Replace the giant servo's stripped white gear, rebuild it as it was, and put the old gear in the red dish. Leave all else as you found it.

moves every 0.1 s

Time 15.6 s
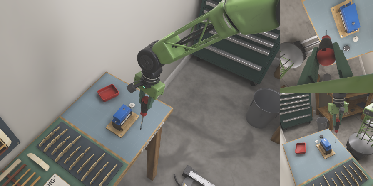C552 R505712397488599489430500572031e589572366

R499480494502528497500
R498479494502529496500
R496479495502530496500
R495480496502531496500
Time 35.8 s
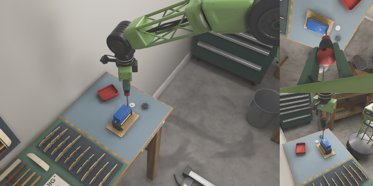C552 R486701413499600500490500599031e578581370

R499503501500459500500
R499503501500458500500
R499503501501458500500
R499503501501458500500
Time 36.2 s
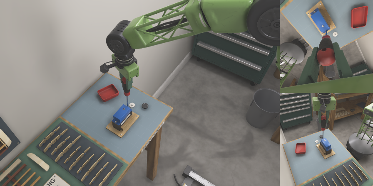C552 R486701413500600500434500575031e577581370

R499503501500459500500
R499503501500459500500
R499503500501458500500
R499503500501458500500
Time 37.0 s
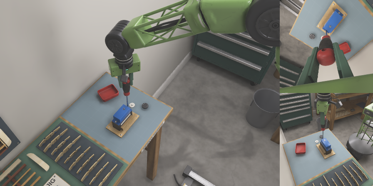C552 R486701414500600500407500464031e577582370

R499503500500458500500
R499503499500458500500
R499503499501464500500
R500503500500479500500
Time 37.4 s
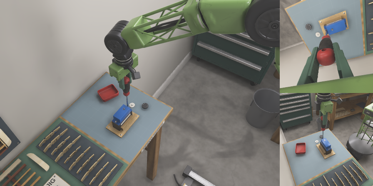C552 R485701413501600500439500421031e576582370

hold
hold
hold
R499500500
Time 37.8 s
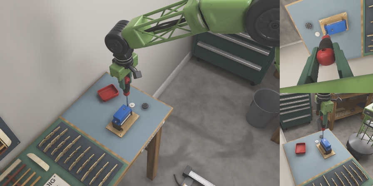C552 R485701414500600499441500420031e577582370

R499499500500502500500
R500498500500516500500
R501498500501532500500
R500499500500539501500
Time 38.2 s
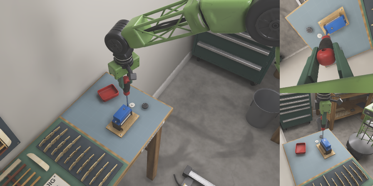C552 R485700414500600500418500443031e577582370

R500500500500540501500
R501500500500540500500
R501500500500540500500
R501500500500540500500
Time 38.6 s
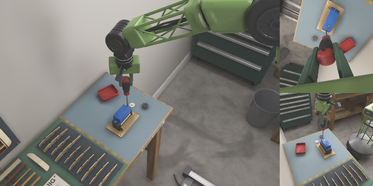C552 R486700414500600500400500500031e577581370

R500500500500541500500
R500500500500541500500
R500500500500540500500
R501500500500540500500
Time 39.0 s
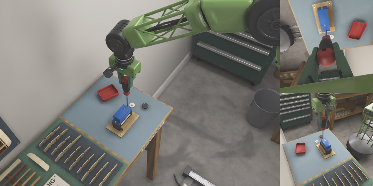C552 R486700414500600500418500557031e577581370

R501500500500540500500
R501500500500540500500
R500500499501540500500
R500500499501541500500
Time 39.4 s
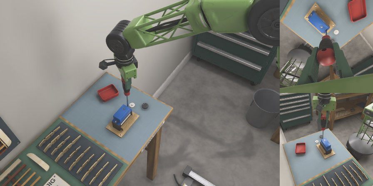C552 R486700413500600500466500594031e578581370

R500500500500541500500
R500500500500540501500
R499500500500540500500
R499500499501540500500
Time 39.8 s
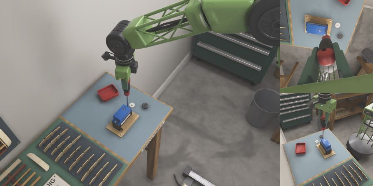C552 R486700413500600500526500596031e578581370

R500500500500540500500
R500500500501541501500
R500500500500541500500
R499500500500540500500
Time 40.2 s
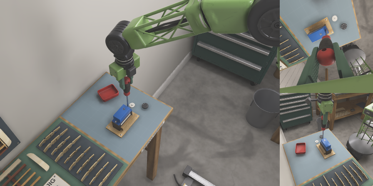C552 R486700413500600500577500564031e577581369

R499500500500540500500
R500500500501540500500
R500500499501540500500
R500500500500541500500
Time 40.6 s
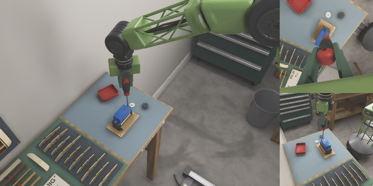C552 R486700413500600501600500508031e577581369

R499500500500541500500
R499500501500540500500
R500500500500540500500
R500500500500539500500
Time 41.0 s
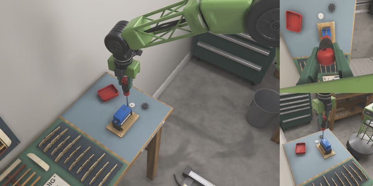C552 R485700413500600500586500449031e577581369

R500501500500527500500
R500504500
R500503500500488500500
R500503500500469500500
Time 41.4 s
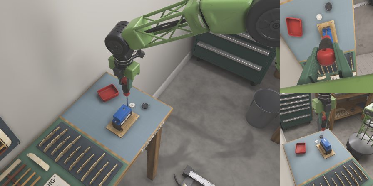C552 R485701413500600500585500447031e577581370

R500503500500461499500
R501503500500459500500
R501503500500458500500
R501503500500458500500
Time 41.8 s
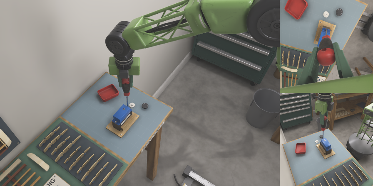C552 R486701413500600500600500505031e577581369

R500503500501459499500
R500503500501459499500
R501503501500458500500
R501503502500458500500
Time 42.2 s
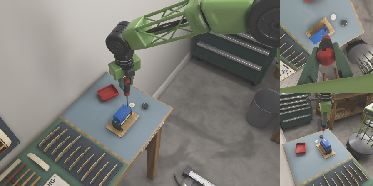C552 R486701413499600500579500562031e577581369

R500503501500459500500
R499503501501459499500
R500503501501458500500
R500503501501458500500
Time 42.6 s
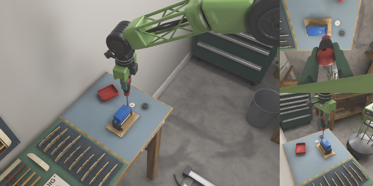C552 R486701413499600500529500596031e577581370

R500503501501458500500
R499503501501459499500
R499503501500459500500
R499503501500458500500
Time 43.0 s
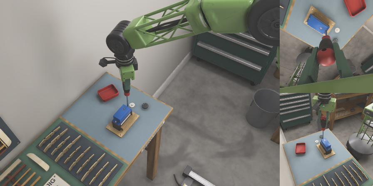C552 R486701413500600500469500595031e577581370

R499503501500458500500
R499503501501458500500
R499503501501459500500
R499503501500459500500
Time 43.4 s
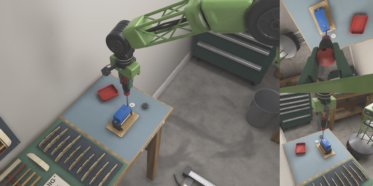C552 R486701414500600500420500560031e577581370

R499503501500458500500
R499503500500458500500
R499503500501458500500
R499503500501459500500
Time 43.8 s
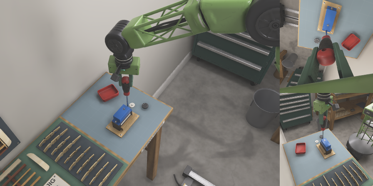C552 R486701414500600500400500503031e577582370

R499503500500459500500
R499503500500458500500
R499503500500458500500
R500503500500458500500
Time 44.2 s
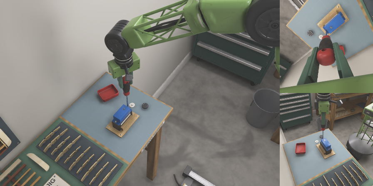C552 R485701414500600499417500445031e577582370

R499503500500459500500
R499503499500469500500
hold
R500503500500496500500
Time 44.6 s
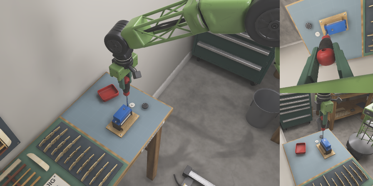C552 R485701414501600500440500420031e576582370

hold
hold
R500501500
R500499500
R500498500500510500500
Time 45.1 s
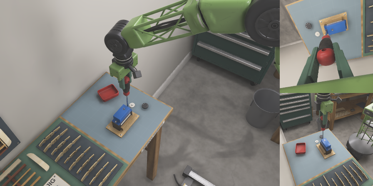C552 R485700414500600499439500421031e577582370

R500498500500527500500
R500499500500537500500
R500500500500540500500
R501500500501540500500
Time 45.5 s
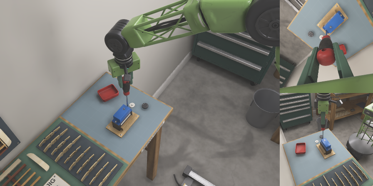C552 R485700414500600499407500464031e577582370

R501500500501540500500
R501500500500540500500
R501500500500540500500
R501500500500540500500
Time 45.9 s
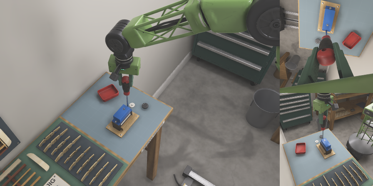C552 R486700414500600500403500524031e577581370

R500500500500540500500
R500500500500541500500
R500500500500541500500
R501500499501540501500
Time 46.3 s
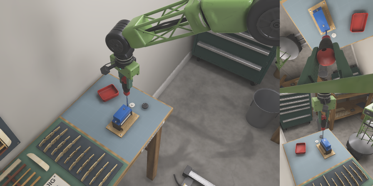C552 R486700414500600500435500576031e577581370

R501500500501540501500
R500500500500540500500
R499500500500540500500
R500500500500541500500
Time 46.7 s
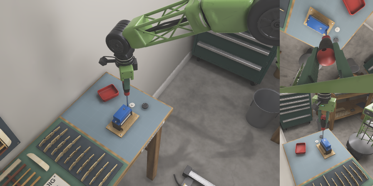C552 R486700413500600500490500599031e578581370

R500500499501541500500
R500500500500540500500
R500500500500540500500
R500500500500540500500
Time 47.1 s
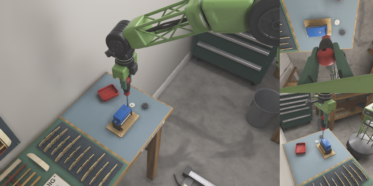C552 R486700413500600500549500587031e578581370

R499500499501540500500
R499500499501541500500
R500500500500541501500
R500500500500540501500
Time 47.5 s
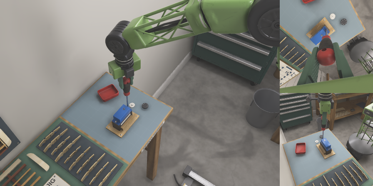C552 R486700413500600500590500543031e577581369

R500499500500540500500
R499500500500540500500
R499500501500540500500
R499500500500541500500
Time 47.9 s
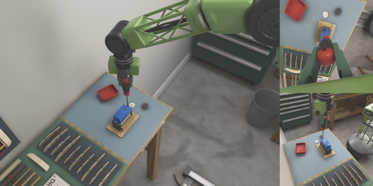C552 R486700413500600500599500483031e577581369

R499500500500541500500
R500500500500540500500
R500501500500532500500
R500503500500517500500
